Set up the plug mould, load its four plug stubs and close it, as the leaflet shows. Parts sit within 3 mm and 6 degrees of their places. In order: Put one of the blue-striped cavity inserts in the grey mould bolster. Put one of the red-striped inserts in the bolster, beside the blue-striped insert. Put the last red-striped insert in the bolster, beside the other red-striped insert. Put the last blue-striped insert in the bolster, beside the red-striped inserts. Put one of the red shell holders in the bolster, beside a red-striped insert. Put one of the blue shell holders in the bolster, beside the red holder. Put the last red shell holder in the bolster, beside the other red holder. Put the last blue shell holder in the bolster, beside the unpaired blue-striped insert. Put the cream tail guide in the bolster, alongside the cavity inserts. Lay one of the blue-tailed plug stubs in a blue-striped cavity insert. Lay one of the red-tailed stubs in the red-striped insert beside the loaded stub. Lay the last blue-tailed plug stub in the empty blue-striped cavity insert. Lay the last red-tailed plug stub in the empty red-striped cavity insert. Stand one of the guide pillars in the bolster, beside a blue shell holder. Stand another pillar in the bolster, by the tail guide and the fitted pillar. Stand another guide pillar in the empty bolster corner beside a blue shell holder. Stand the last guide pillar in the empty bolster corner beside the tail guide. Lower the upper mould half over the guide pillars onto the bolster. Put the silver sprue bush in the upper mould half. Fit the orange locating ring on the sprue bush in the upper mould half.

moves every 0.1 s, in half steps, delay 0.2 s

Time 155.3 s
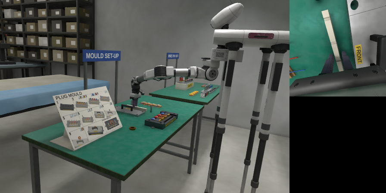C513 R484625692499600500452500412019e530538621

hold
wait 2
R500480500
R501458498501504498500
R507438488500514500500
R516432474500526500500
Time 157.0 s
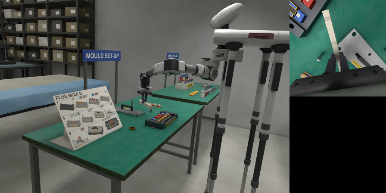C513 R505607661499600500410500456013e543523586

R551500419500538500500
R553500417500538500500
R554498418500538500500
R552498422498538499500
R546500427498534499500
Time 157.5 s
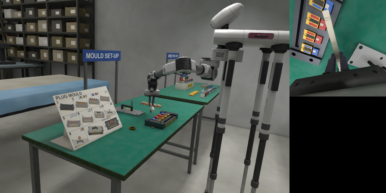C513 R519607640499600500401499489013e559519567

R541500436500530500500
R532500451500522500500
R521500466500516500500
R510500483
hold
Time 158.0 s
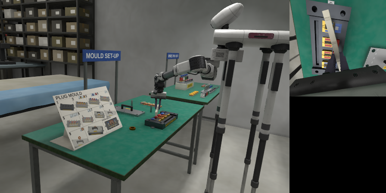C513 R530607624499600500401499516013e577516555

hold
hold
B499498500
B497490500
B494480500
B491472500
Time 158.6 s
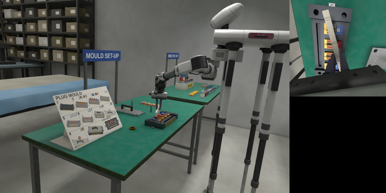C513 R531607622499600500402499518013e580515554

B490470500
B491472500
B494480500
B497490500
hold
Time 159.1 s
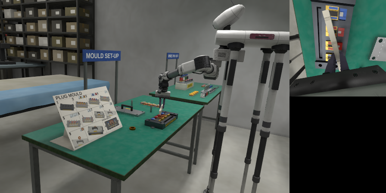C513 R539607633499600500402499518013e587515565

hold
hold
hold
hold
hold
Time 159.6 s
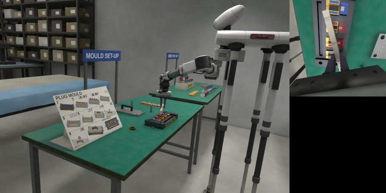C513 R540607635499600500402499518013e589515567

R509500485500508500500
R521500469500516500500
R534502448500524500500
R541506436500530500500
R542516434500532500500
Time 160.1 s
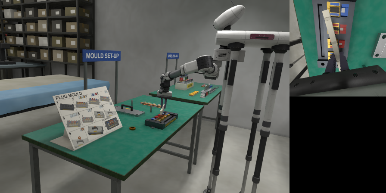C513 R542607632499600500403499523013e592515565

R538524441500530500500
R525532463500520500500
R511532486500512500500
R501522498
hold
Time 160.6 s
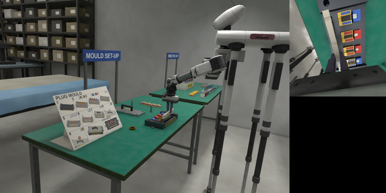C513 R551612618499600501411499546013e609515560

hold
hold
R500508500499498502500
R501518503
R501520503
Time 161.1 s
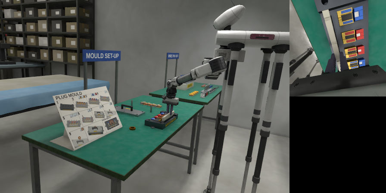C513 R552615618499600501412499548013e608516560

R500516500
R501512498
R500510500
R500510500
R500510500
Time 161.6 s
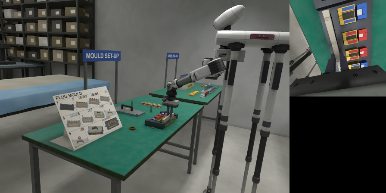C513 R552619618498600500412498548013e607519559

hold
R500502500
hold
hold
R500508500
R500514500500500500510
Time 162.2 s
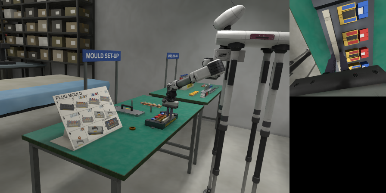C513 R552621618498600500412498548013e606520559

R500512500500500500508
hold
hold
hold
hold
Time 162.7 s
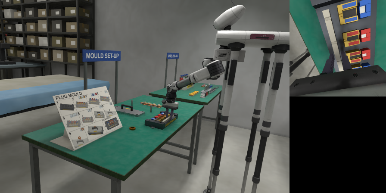C513 R552623618498600500412498548023e606522559

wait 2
R500482500
R499464506500500500509
R496454533
R492460563
R489472587
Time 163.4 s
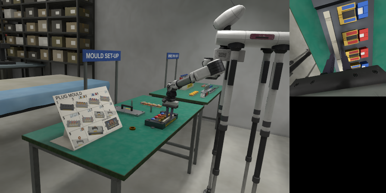C513 R551619619498600500412498548021e606519560

R488482600498502499500
R489490608e400520542
R486494608
R486498608
R487498607501502498500
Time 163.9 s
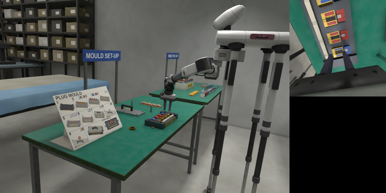C513 R549612640498600499413499549030e587519567

R489498608
R487498607
R486498608500502500500
R487498607
R487498607
